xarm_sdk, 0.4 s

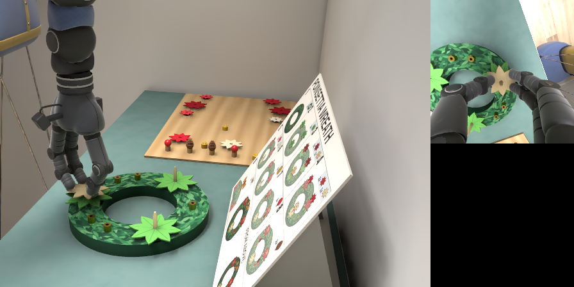R 494 -440 64, -1 0 -100, -84 55 1, 28, tips 0 -27 176, 15 22 177, -15 27 178. Base. Camera 798 -1172 476, -7 92 -40, 99 10 3
arm.set_servo_cartesian([494.0, -439.7, 64.2, 179.7, -0.2, -123.3])
arm.set_gripper_position(158)
arm.move_thumb(0.0, -26.6, 175.7)
arm.move_index(15.2, 22.0, 176.6)
arm.move_middle(-15.2, 26.6, 178.4)
base.move(0.0, 0.0, 0.0)

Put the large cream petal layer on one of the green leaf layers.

arm.set_servo_cartesian([493.7, -440.0, 58.5, 179.7, -0.1, -123.3])
arm.set_gripper_position(75)
arm.move_thumb(0.0, -21.8, 174.4)
arm.move_index(15.2, 20.7, 176.4)
arm.move_middle(-15.2, 21.1, 177.0)
